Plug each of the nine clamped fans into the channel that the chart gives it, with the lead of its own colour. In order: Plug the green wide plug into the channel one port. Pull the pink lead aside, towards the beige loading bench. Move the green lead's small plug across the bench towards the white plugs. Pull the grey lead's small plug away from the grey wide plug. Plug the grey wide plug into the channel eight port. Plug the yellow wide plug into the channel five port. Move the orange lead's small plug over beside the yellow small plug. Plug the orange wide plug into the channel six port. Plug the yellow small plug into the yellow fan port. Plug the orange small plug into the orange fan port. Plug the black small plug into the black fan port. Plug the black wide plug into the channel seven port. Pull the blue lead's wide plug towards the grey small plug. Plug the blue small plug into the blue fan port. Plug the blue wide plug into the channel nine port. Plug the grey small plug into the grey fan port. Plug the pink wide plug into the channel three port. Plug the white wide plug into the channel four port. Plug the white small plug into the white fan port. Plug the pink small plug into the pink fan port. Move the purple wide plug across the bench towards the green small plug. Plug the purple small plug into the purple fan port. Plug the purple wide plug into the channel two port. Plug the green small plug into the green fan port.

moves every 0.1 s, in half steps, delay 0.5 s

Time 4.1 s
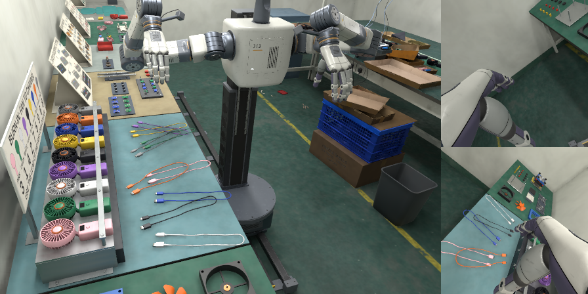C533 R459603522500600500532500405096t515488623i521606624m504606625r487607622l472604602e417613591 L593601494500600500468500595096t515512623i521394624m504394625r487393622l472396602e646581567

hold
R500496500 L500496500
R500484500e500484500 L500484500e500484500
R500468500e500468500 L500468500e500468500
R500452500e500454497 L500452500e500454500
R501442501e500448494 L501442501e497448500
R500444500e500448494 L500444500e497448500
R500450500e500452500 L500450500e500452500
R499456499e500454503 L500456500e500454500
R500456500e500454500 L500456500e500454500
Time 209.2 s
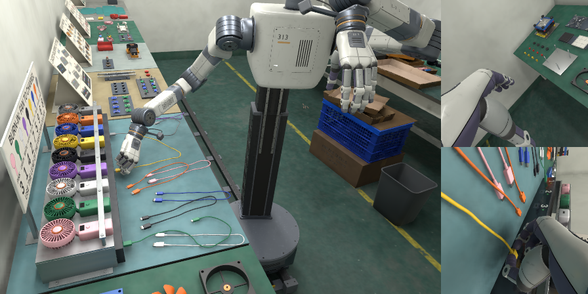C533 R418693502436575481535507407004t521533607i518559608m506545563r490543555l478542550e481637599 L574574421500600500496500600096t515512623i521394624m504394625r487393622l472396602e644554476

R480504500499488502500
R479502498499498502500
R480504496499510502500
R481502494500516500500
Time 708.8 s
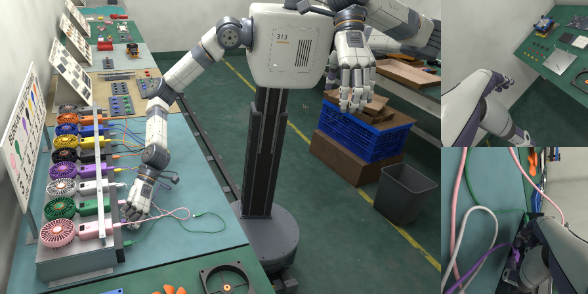C533 R439694437437574479532500405013t519527608i518566609m507545564r490542557l478541552e453633548 L573574421500600500496500600096t515512623i521394624m504394625r487393622l472396602e644554476

R547448516502500495500t500502499i500497499m500500501r500499502l501500501
R567436522506500485500t501506498i501494498m500500498r500500499l501500499
R583442525509502475500t500499501i500499501m500500501r500500501l500500501
R593452527509504474500t500498501i499502501
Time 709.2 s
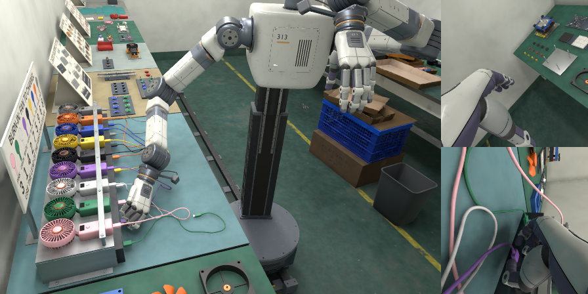C533 R439694437437574479532500405015t517526607i517568608m507544573r490541563l478539557e453633548 L573574421500600500496500600096t515512623i521394624m504394625r487393622l472396602e644554476

R602466527509506474500i499504502l500500501
R605476524508508473500t500498501
R608486523508510473500
R609494521507512475500
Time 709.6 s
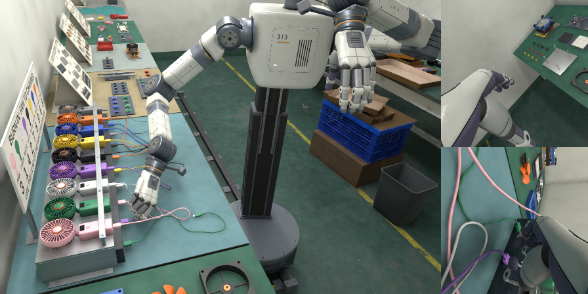C533 R447686439439577479532500405008t517530605i518563606m507544573r490540565l479539559e451630550 L573574421500600500496500600096t515512623i521394624m504394625r487393622l472396602e644554476

R609502519507510479500
R609514515505510485500
R597520512503508488500
R582522507502506490500
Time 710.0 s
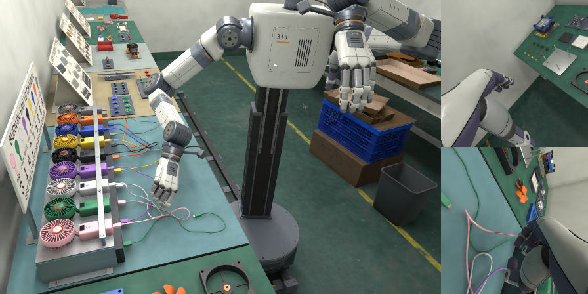C533 R467678445453587486529500404010t517529606i517566608m507543574r490540566l479539559e451631551 L573574421500600500496500600096t515512623i521394624m504394625r487393622l472396602e644554476

R557516505502504495500
hold
R508504501
hold
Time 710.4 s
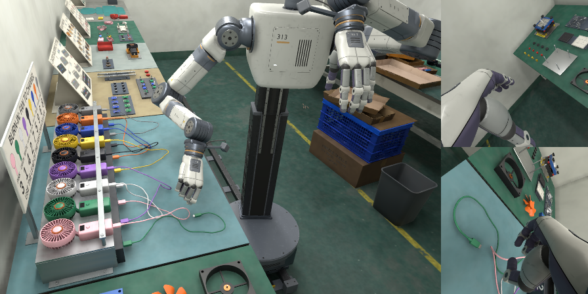C533 R488679449466594492522500402011t517528606i517566608m507543574r490540566l479539559e460640549 L573574421500600500496500600096t515512623i521394624m504394625r487393622l472396602e644554476

hold
R491522500500494500500
R484546502499488502500
R477566503499484502500
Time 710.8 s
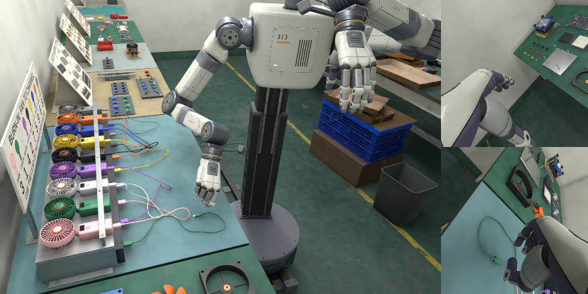C533 R500682450469595495518500402011t517528606i517566608m507543574r490540566l479539559e468646547 L573574421500600500496500600096t515512623i521394624m504394625r487393622l472396602e644554476

R477568503499484502500
R482562501498488499500
R488550502
R496530500
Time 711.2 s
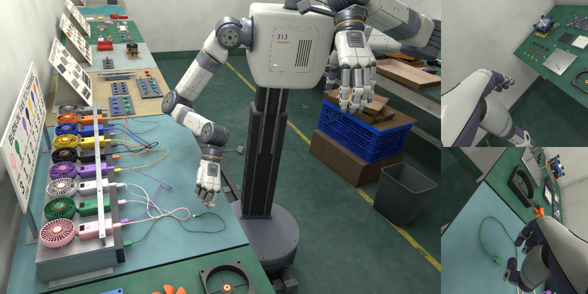C533 R499684450469595494521500402011t517528606i517566608m507543574r490540566l479539559e468645547 L573574421500600500496500600096t515512623i521394624m504394625r487393622l472396602e644554476

hold
hold
R499506502502500501500
hold
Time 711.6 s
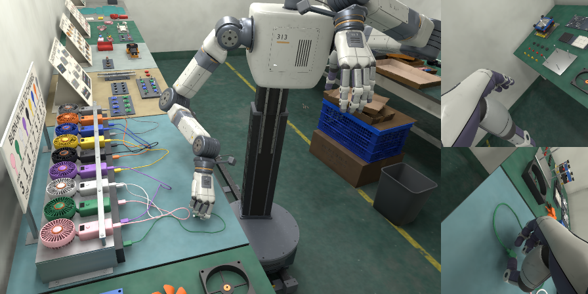C533 R495697450469595491529500404011t517528606i517566608m507543574r490540566l479539559e465644551 L573574421500600500496500600096t515512623i521394624m504394625r487393622l472396602e644554476

hold
Rt500505500i500496501
R498506499
hold
Ri500495500
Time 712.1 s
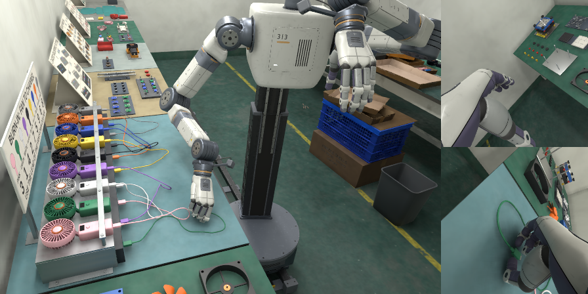C533 R495699450469595490530499405011t517528606i518565607m507543574r490540566l479539559e466644551 L573574421500600500496500600096t515512623i521394624m504394625r487393622l472396602e644554476

Rt500501500
Rt500498500i500496500
Rt500496500i500496501
Ri500496501
Ri500496501
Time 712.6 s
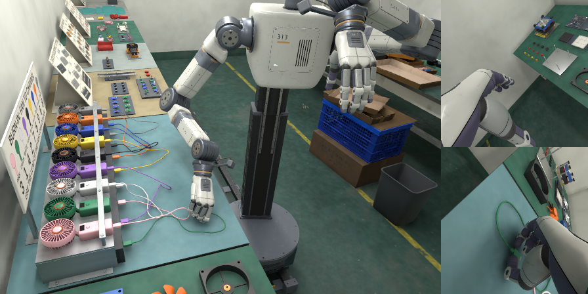C533 R495699449469595490530499405005t517533606i518563607m507543574r490540566l479539559e466644551 L573574421500600500496500600096t515512623i521394624m504394625r487393622l472396602e645554476

R498508505i500495500
hold
Ri500495500
hold
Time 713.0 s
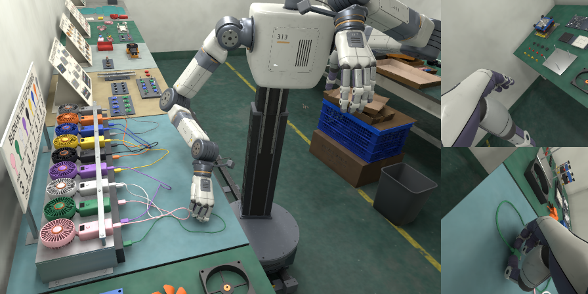C533 R495699449469595490530499405005t517532606i518560607m507543574r490540566l479539559e466644551 L573574421500600500496500600096t515512623i521394624m504394625r487393622l472396602e644554476

Ri500496500
Ri500498500
Rt501505498i501496498m500500499r500500499l500500499
Rt501510497i502492496m500500497r500500497l500500497
